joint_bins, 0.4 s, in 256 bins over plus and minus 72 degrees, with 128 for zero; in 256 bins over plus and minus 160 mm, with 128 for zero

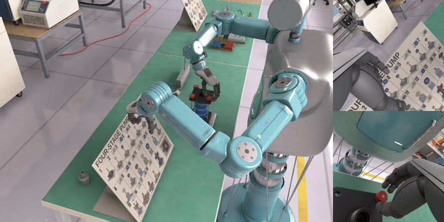R joints 95 21 -97 97 125 -74 -81, 341 -18 999, 0 1 -100, -87 49 1, 30, tips 15 25 124, 24 69 126, 6 70 126. L joints 64 70 -37 96 88 -76 2, 506 386 1107, -5 -13 -99, -94 34 0, 44, tips 15 -6 124, 15 -87 125, 6 -44 74. Torso joints 337. Base. Camera 191 1106 1783, 24 -75 -62, -95 -30 0

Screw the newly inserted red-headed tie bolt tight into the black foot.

130 101 122 108 124 88 63 80 128 128 128 128 128 128 128 128 128 128 128 128 128 128 128 128 117 128 128 128 128 128 128 128 128 128 127 128 128 128
